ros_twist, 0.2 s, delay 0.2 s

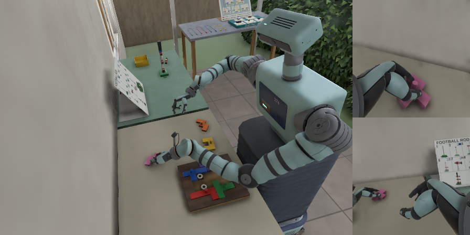R 449 -301 130, 33 69 -64, 90 -43 0, 20, tips 13 17 105, 13 62 105, 5 36 63. L 630 -118 27, 44 -68 -59, -84 -55 0, 16, tips 13 -19 105, 13 -59 106, 5 -37 62. Base. Camera 607 590 848, -12 -76 -64, -97 23 -10

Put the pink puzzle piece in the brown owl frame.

right_twist: {linear: {x: 0.000, y: 0.000, z: 0.000}, angular: {x: 0.00, y: 0.00, z: 0.00}}
right_gripper: {position: 0.020}
right_thumb: {thumb_x: 0.000, thumb_y: 0.000, thumb_z: 0.000}
right_index: {index_x: 0.000, index_y: 0.000, index_z: 0.000}
right_middle: {middle_x: 0.000, middle_y: 0.000, middle_z: 0.000}
left_twist: {linear: {x: 0.002, y: -0.001, z: -0.001}, angular: {x: 0.00, y: 0.00, z: 0.00}}
left_gripper: {position: 0.010}
left_thumb: {thumb_x: 0.000, thumb_y: -0.025, thumb_z: 0.000}
left_index: {index_x: 0.000, index_y: 0.024, index_z: 0.000}
left_middle: {middle_x: 0.000, middle_y: 0.000, middle_z: 0.000}
cmd_vel: {linear: {x: 0.000, y: 0.000}, angular: {z: 0.00}}
